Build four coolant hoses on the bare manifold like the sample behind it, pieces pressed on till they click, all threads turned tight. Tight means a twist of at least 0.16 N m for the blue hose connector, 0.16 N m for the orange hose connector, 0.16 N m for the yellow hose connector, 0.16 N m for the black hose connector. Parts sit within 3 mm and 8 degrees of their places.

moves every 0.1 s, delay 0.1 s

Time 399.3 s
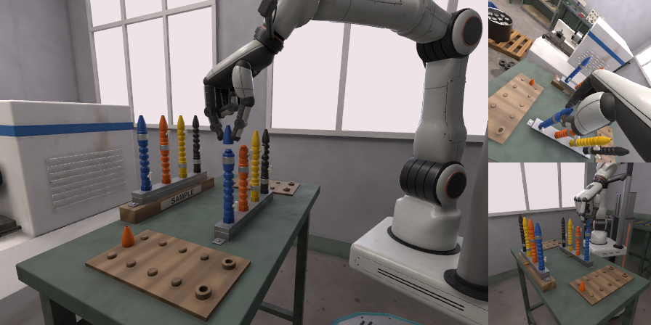C512 R489513385500600500410499543005t522549676i522586678m509564589r486561579l469559572e620456406

R500509501
R500509500
R501509500
R502508501
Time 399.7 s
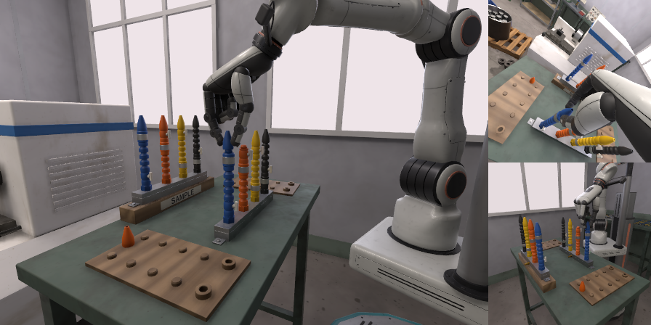C512 R489516385501600500410500544005t522549676i522586678m509564589r486561579l469559572e620457406

R501507501
R501509501
R501512501
R501515501
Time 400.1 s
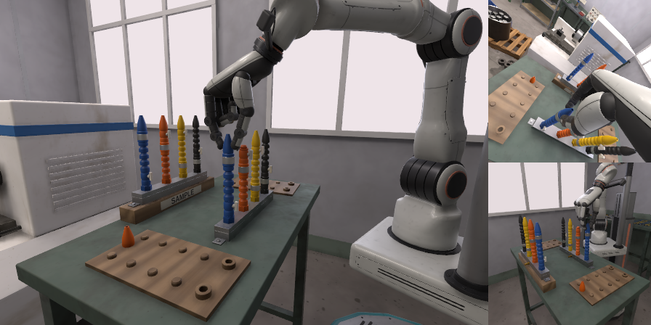C512 R489518385500600500410500543005t522549676i522586678m509564589r486561579l469559572e620456406

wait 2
R501514501
hold
R501513501
R501508501
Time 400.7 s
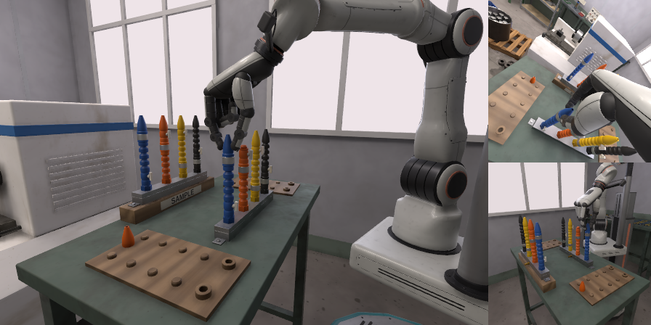C512 R489518385499600500410499543005t522549676i522586678m509564589r486561579l469559572e620456406

R501502501
R501499501
R501497501
hold
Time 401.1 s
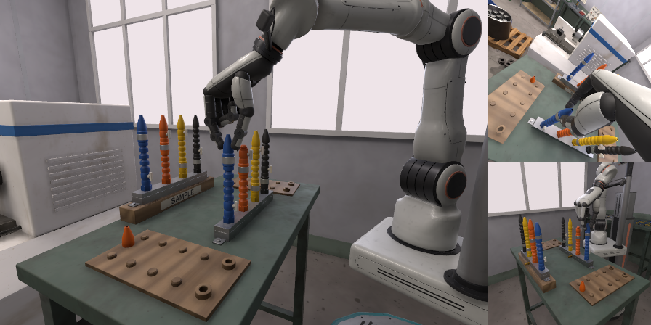C512 R489518385501600500410500544005t522549676i522586678m509564589r486561579l469559572e620457406

hold
R501498501t501513496i502487496
Rt500501500i500499500
R501499501t500499500i500501500
R501498501t500499500i500502500
R501487501t500499499i500502499
R500474500t500498500i500502500
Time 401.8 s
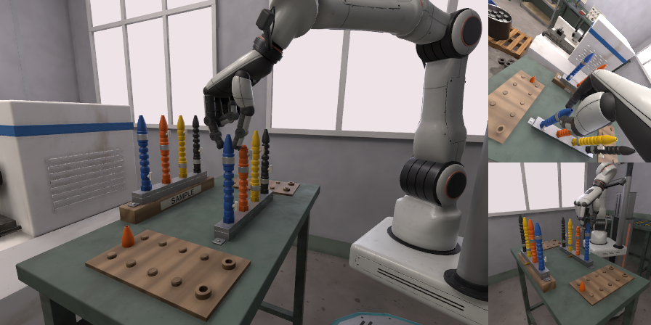C512 R489517385501600500410500544009t522546677i522589678m509564589r486561579l469559572e620457406

R495468499t500491500i500507500m500497504r500498505l501498503
R487473496m500499505l501496505
R474491493m500498511r500497510l501497507
R462510490i499501500m500501507l500499504
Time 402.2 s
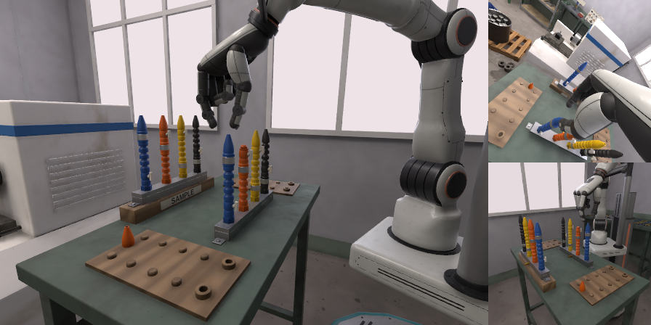C512 R485505384500600500410500544019t522539677i522595678m509562593r486559584l469556576e616457405

R458524488m500500504r500500505l501500503
R460529489500500501500m500500503r500500503l501500502
R462531490m500500503r500500503l501500502
R464533490r500500503l500500502
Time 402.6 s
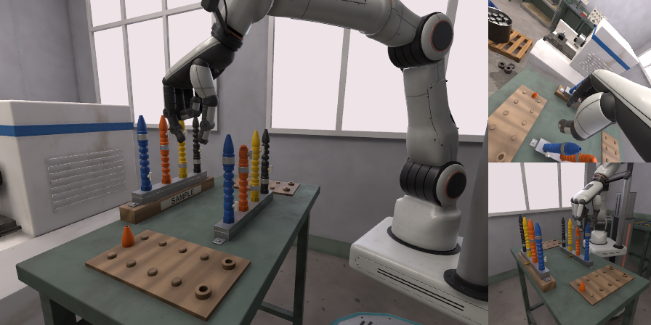C512 R470513379502600501410501544020t522538677i521596678m509562599r486558590l469556580e599461399

R465535490m499500503r500500502l500500503
R465536490m499500503
R466536490m500500503l501500502
R467537490
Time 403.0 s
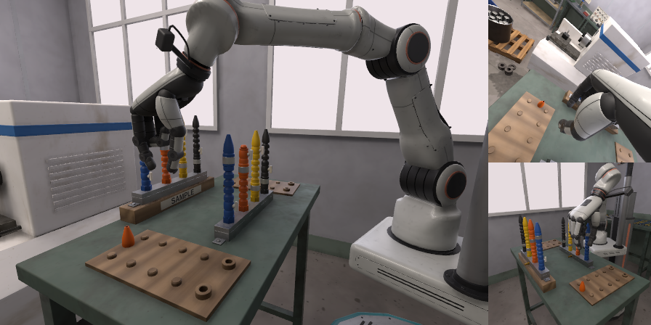C512 R454528375502600501410501544020t522538677i521596678m509561603r486558593l469556584e584468395

R468537491m500500502
R471536492
R478533493499500502500
R485527495
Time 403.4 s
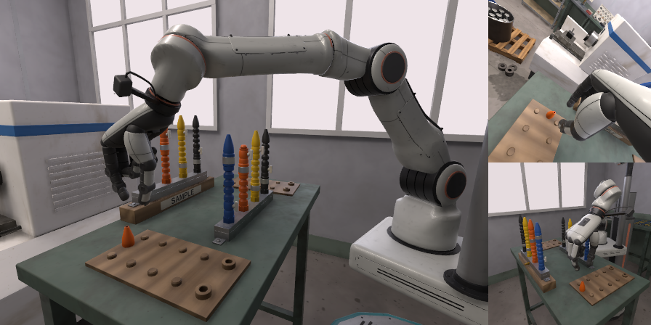C512 R440544370502600501410501544020t522538677i521596678m509561605r486558593l470556584e570479390

R493514498
hold
hold
hold
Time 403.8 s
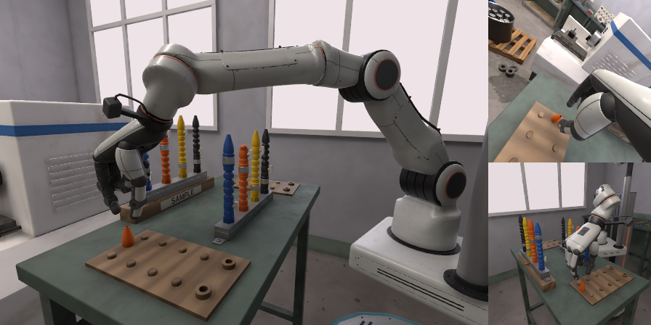C512 R436551369500600500410500544020t522538677i521596678m509561605r486558593l470556584e567482389

R501514500
R501526499500499501500
R501530499
R501523500t500503500i500498500
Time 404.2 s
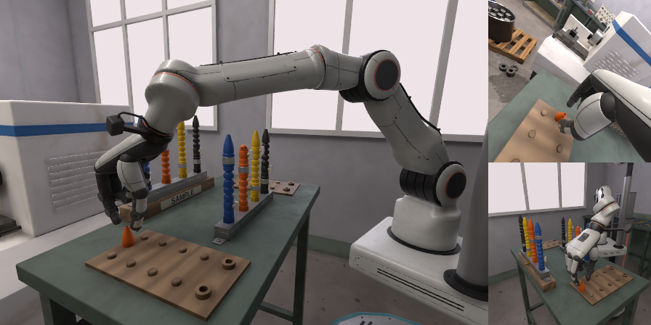C512 R436559369500600500410500543020t522538677i521596678m509561605r486558593l470556584e567482389

R502517501t500505500i500496500
R501511501i500496500
R501504500t499504500i500495500
R501501500t499504500i500495500
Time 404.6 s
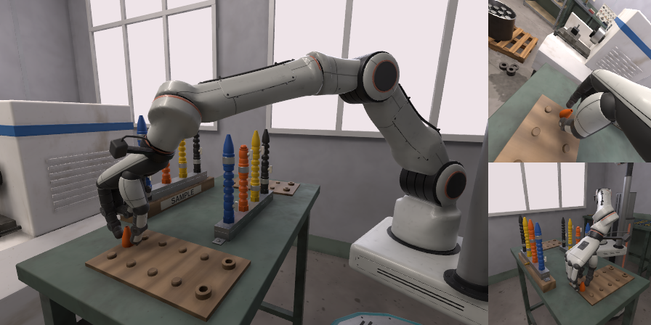C512 R436566369499600500410499543014t522542677i522593678m509561605r486558593l470556584e566483389

Ri500495500
Rt500504500i500495500
Rt500504500i501495500
Rt501500500i500499500
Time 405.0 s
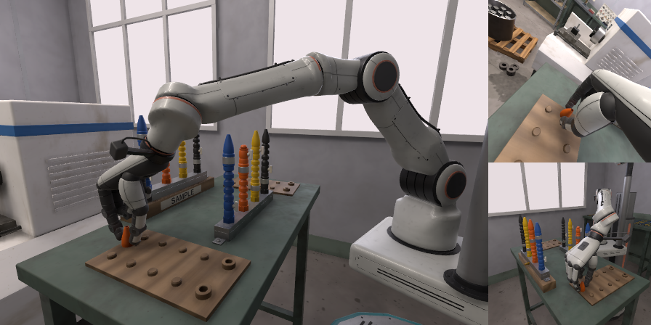C512 R436566369499600500410499543008t521545677i522588678m509561606r486558593l470556584e566483389

Rt501509497i501491497m500500498r500500499l500500499
Rt502519494i503482494m500499495r500500496l501500496
Rt502526491i504475491
Ri504476491m500500495r500500496l501501496
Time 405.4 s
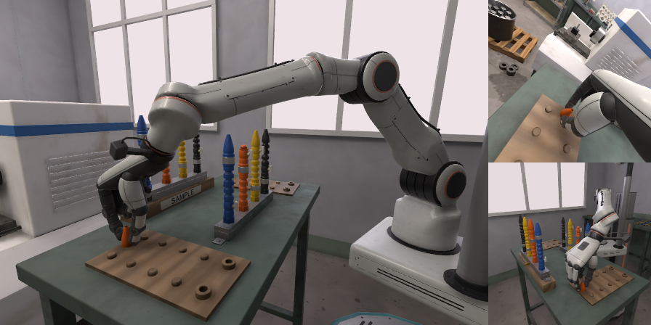C512 R436566369499600500410499543005t521547676i523585678m509561603r486557591l470556582e566483389

Rt503525492i504475491m500500495r500500496l501501496
Rr500500496
R501496501t503525491m500500496r500501496l500501497
R502485503m500500496r500501496l500501497
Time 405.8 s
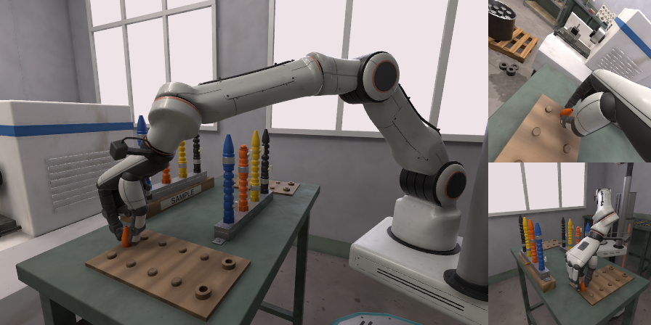C512 R436566369499600500410499543004t521548676i523585678m509561597r486557586l470557577e566483389

R505473507
R512465518m500500496r499501496l500501497
R519462529
R524461533t504525491m500501497r499501497l500501498
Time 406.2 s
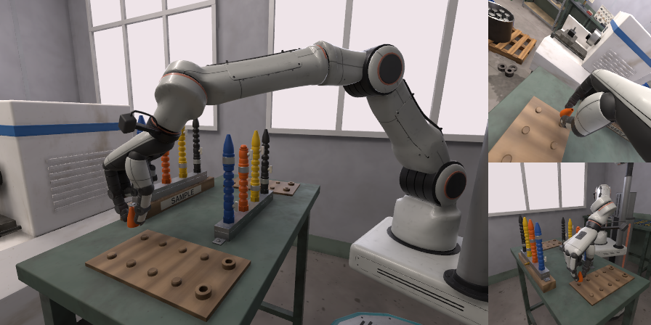C512 R439554374499600500410499543004t521548676i523585678m509561593r486558582l469558574e570479391

R527463531500500499500
R531463529m500502498r500502499l500501499
R534463528
R536464525
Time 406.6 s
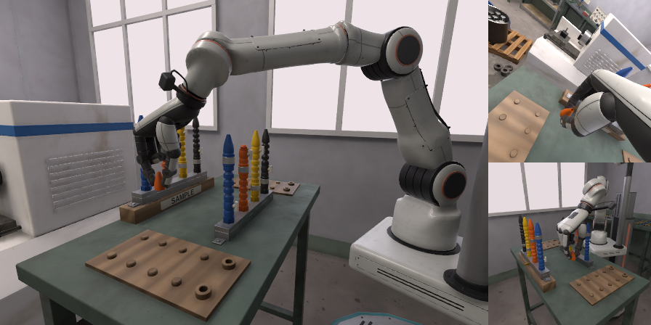C512 R450538388499600500410499543005t521548676i523585678m509563590r486560580l469559572e583469398

R538465524
R540466521
R542467519
R545469516
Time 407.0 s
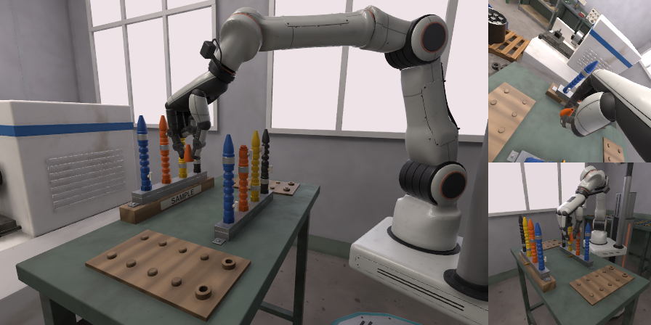C512 R466524398498600500410499543005t521548676i523585678m509564590r486560580l469560572e600461404

R547473513501501498500
R550477509
R550482506
R544492502
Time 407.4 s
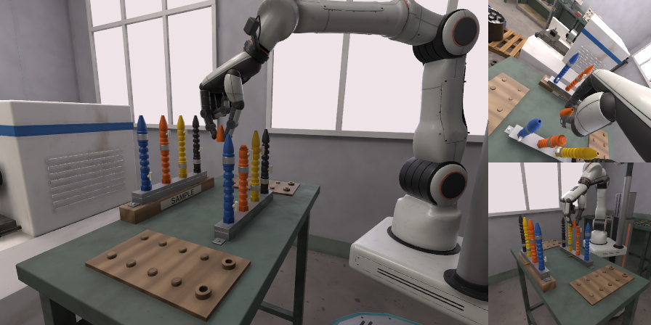C512 R484514403499600501410498544005t521548676i523585678m509564590r486560580l469560572e619457407

R534502498
R518505498
hold
R501501500
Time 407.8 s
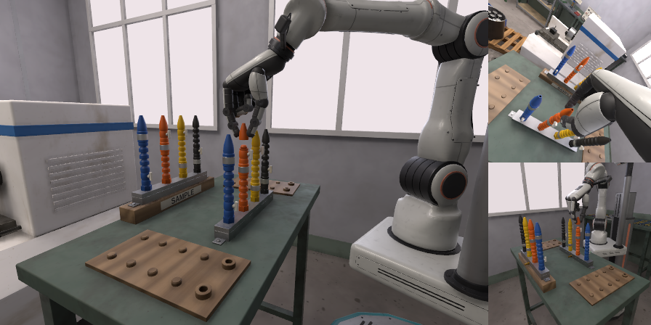C512 R498512404499600501410498544005t521548676i523585678m509564590r486560580l469560572e633456409

hold
R501500500
R501504500499500499500
R501509500
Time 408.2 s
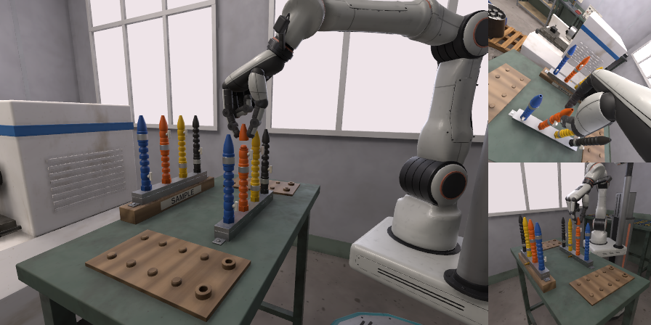C512 R498513403500600501410500544005t521548676i523585678m509564590r486560580l469560572e632456409

R501510500
R501508500t505525492r500501499
R501507501
R501508501
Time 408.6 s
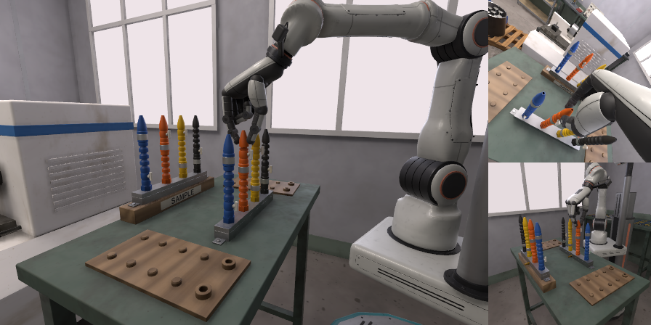C512 R498517403501600500410501544005t521548676i523585678m509564590r486561580l469560572e632456409

R501508501
R501510500
R501513500
R501516500t503525491
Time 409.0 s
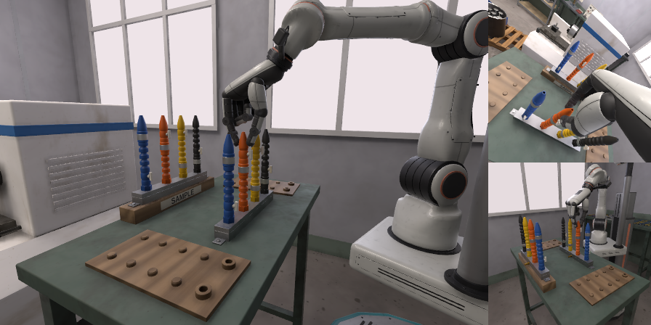C512 R498518403500600500410500544005t522548676i523585678m509564590r486561579l469560572e632456409

hold
hold
hold
R501509500
R501503500
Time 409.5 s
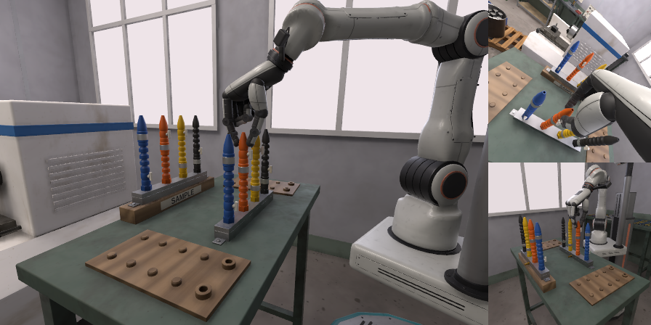C512 R498518403499600500410499544005t521548676i523585678m509564590r486561579l469560572e632456409

R501500501
R501498501
R501498500
hold
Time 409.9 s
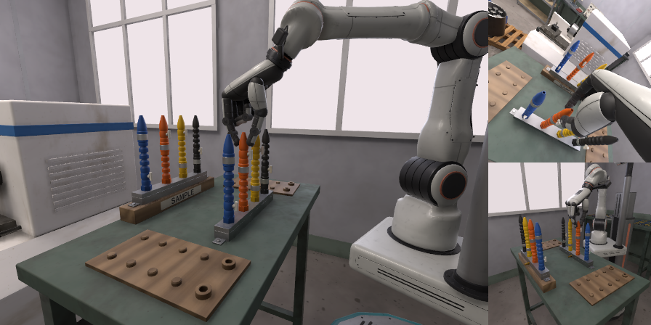C512 R498518403500600500410500544005t521548676i523585678m509564590r486561579l469560572e632456409

R501498500499499500500
hold
hold
R502499500500500500500t502519494i503481493
Rt501507498i501494498
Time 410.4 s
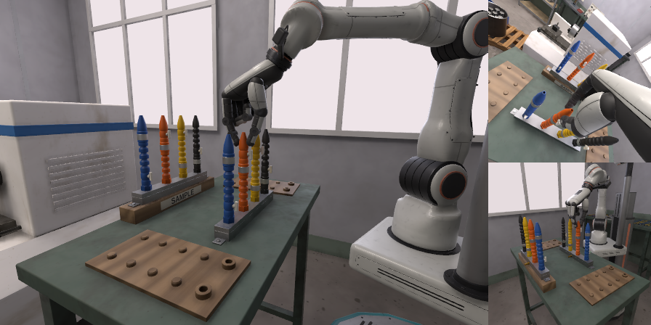C512 R498518403500600500410501543005t521547676i523585678m509564590r486561579l469560572e632456409

R501500500t500499500i500501500
R501499501t500499500i500501500
R501488501t500498500i500501500
R501475500t500498500i500502500
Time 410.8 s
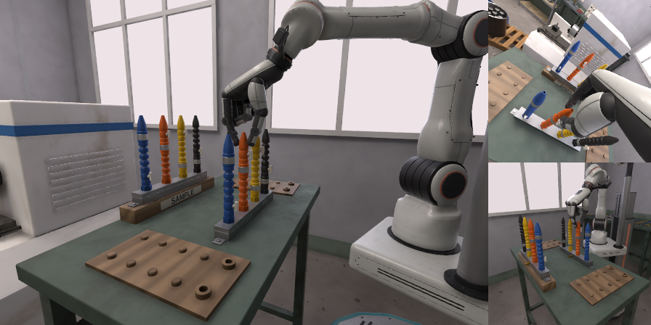C512 R498518403500600500410500543008t521546676i523587678m509564590r486561579l469560572e632456409

R503463500t500494500i499506500m500499502r500499502l500499502
R505458499t500493500i499508500m500501505
R507455498m500499506r500497508l501497507
R508457496i499503500m500496507r500498505l502496506
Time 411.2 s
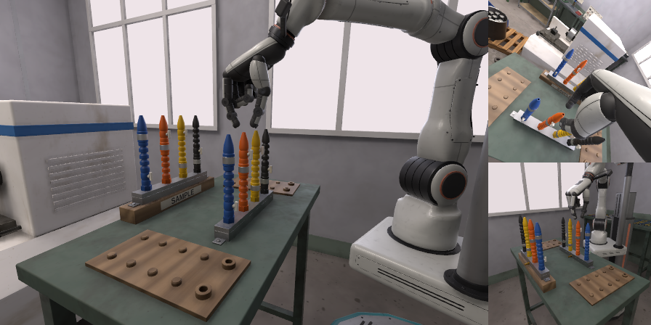C512 R499504403500600500410500543016t521541676i522592678m509563592r486560581l468559573e632456409

R509465496m499498509r500496506l501498507
R508475497501500500500m499501506r500497505l501499505
R505487499m500502505l500501504
Rm500500503r500500503l501500503
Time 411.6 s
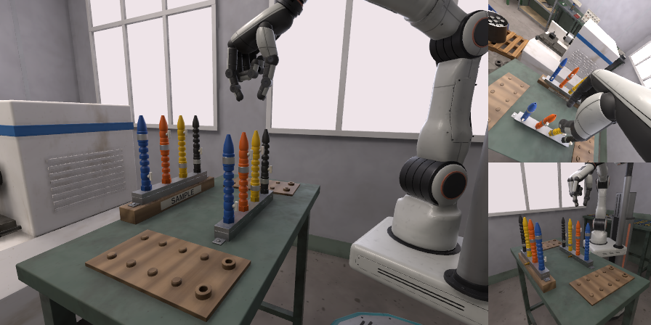C512 R502488401500600501410499543019t521538676i521596678m509561601r486556589l469555581e631456409

Rm500500503r500501502
Rm500500502r500501502
Rm500501502r500501502
hold
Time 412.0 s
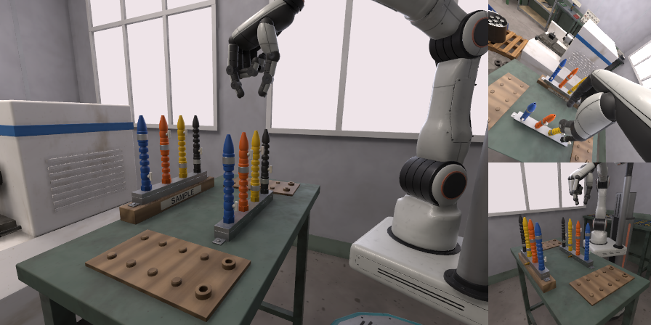C512 R502488401500600501410500543019t521538676i521596678m509561604r486556592l470555584e631456409

hold
hold
hold
hold
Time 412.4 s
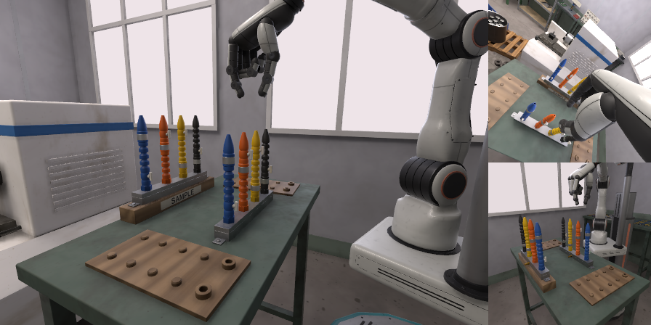C512 R502488401500600501410500543020t521538676i521596678m509562605r486557593l470555584e631456409

hold
hold
hold
hold
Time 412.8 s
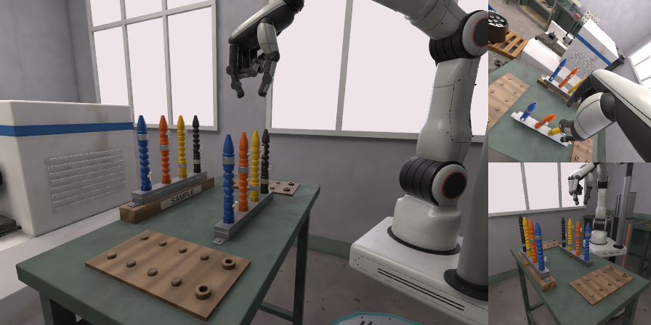C512 R502488401500600501410500543020t521538676i521596678m509562605r486557594l470555584e631456409

done
